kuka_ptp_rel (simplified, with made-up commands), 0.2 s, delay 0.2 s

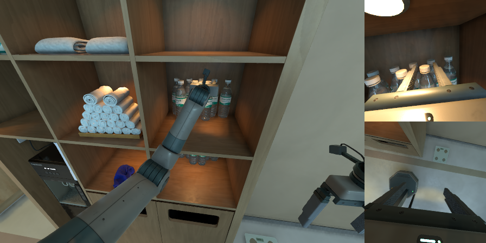R joints -21 114 20 138 -77 72 -125, 383 -385 1204, 0 0 -100, 0 -100 0, 128. L joints 63 -11 -24 77 -10 -52 23, 918 -62 1462, 98 -21 0, -21 -98 0, 53. Torso joints 886. Base. Head 6 29. Camera 147 6 1638, 87 9 -48, 10 -99 0

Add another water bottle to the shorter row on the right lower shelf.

L: PTP_REL {A1 0.47, A2 -0.04, A3 0.09, A4 0.25, A5 0.25, A6 -0.68, A7 -0.20}
L: GRIP(23.7)
